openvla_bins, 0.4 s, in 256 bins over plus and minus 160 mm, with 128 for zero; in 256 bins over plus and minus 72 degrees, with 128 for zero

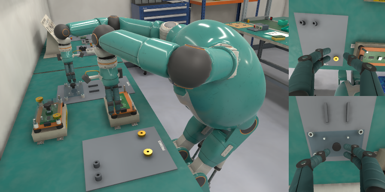R -372 -92 1214, 6 89 44, 29 41 -86, 33, tips 0 -26 145, 12 25 147, -12 25 147. L -106 36 797, 4 89 46, -27 -44 86, 31, tips 0 25 146, 12 -23 147, -12 -24 147. Base. Camera 1347, -5 -88 -46

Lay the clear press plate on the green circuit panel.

128 131 131 128 128 128 67 128 128 128 128 128 128 128 128 128 128 128 128 128 128 128 64 128 128 128 128 128 128 128 128 128 128 128 128
